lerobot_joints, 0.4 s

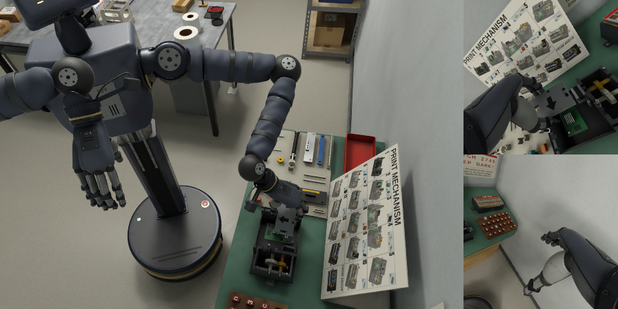R joints 120 8 -84 103 85 -96 95, 435 73 476, 0 0 -100, 100 0 0, 96, tips 15 -12 123, 21 106 124, 4 106 125, -13 107 122, -28 104 102. L joints 48 78 -73 115 34 -83 110, 441 468 134, 1 2 -100, -46 -89 -2, 50, tips 15 -14 124, 24 -78 126, 7 -79 125, -10 -42 56, -22 -42 51. Torso joints 832. Base. Camera 861 269 1020, -61 7 -79, 22 97 -8
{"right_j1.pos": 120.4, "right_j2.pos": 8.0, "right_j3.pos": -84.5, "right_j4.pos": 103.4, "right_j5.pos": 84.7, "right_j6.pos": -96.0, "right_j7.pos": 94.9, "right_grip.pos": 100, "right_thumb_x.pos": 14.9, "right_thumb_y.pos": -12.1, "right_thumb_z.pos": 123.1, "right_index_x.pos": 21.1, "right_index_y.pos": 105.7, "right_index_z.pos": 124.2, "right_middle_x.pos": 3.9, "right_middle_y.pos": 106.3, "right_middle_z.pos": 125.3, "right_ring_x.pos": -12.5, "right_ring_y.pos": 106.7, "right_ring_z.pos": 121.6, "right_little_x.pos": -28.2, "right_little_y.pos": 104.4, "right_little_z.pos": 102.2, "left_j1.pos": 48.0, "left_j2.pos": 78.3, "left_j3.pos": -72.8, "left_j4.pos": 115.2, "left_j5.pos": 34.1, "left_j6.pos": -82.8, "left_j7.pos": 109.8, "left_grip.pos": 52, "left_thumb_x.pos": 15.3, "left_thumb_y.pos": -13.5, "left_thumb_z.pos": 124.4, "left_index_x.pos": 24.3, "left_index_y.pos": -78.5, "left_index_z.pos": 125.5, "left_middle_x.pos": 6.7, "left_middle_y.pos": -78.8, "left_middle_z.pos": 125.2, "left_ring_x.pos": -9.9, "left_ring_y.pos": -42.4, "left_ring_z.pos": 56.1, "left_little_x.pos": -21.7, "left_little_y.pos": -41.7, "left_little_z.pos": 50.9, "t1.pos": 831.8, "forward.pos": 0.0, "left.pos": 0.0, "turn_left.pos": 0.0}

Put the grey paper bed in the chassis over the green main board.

{"right_j1.pos": 120.5, "right_j2.pos": 8.0, "right_j3.pos": -84.4, "right_j4.pos": 103.4, "right_j5.pos": 84.8, "right_j6.pos": -96.1, "right_j7.pos": 94.8, "right_grip.pos": 100, "right_thumb_x.pos": 14.9, "right_thumb_y.pos": -12.0, "right_thumb_z.pos": 123.1, "right_index_x.pos": 21.1, "right_index_y.pos": 105.6, "right_index_z.pos": 124.3, "right_middle_x.pos": 3.9, "right_middle_y.pos": 106.3, "right_middle_z.pos": 125.3, "right_ring_x.pos": -12.6, "right_ring_y.pos": 106.7, "right_ring_z.pos": 121.6, "right_little_x.pos": -28.2, "right_little_y.pos": 104.3, "right_little_z.pos": 102.2, "left_j1.pos": 48.1, "left_j2.pos": 70.4, "left_j3.pos": -77.4, "left_j4.pos": 105.6, "left_j5.pos": 29.9, "left_j6.pos": -79.3, "left_j7.pos": 112.0, "left_grip.pos": 37, "left_thumb_x.pos": 19.3, "left_thumb_y.pos": -43.5, "left_thumb_z.pos": 117.4, "left_index_x.pos": 22.7, "left_index_y.pos": -63.3, "left_index_z.pos": 123.1, "left_middle_x.pos": 6.1, "left_middle_y.pos": -64.2, "left_middle_z.pos": 121.4, "left_ring_x.pos": -10.4, "left_ring_y.pos": -41.9, "left_ring_z.pos": 56.7, "left_little_x.pos": -21.3, "left_little_y.pos": -41.7, "left_little_z.pos": 50.8, "t1.pos": 831.2, "forward.pos": 0.0, "left.pos": 0.1, "turn_left.pos": 0.0}
